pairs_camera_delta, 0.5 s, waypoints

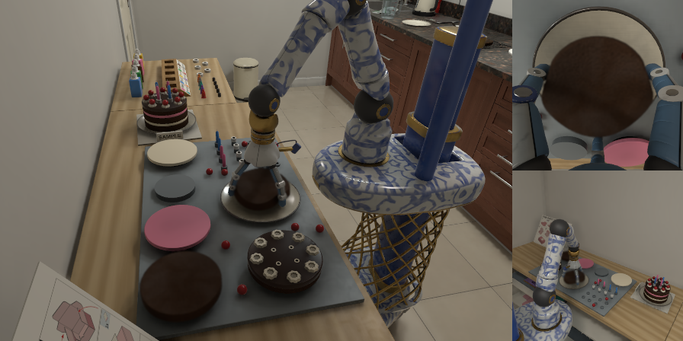R 13 47 1011, -2 84 55, -30 52 -80, 142, tips 0 -79 146, 69 40 146, -68 40 146. Base. Camera 645, 2 -84 -55

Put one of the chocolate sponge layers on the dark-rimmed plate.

position x=-1 y=+16 z=+8 thumb thumb_x=+0 thumb_y=-3 thumb_z=+0 index index_x=+1 index_y=+0 index_z=+0 middle middle_x=-2 middle_y=+1 middle_z=-1 | base forward=+0 left=+0 turn_left=+0.0
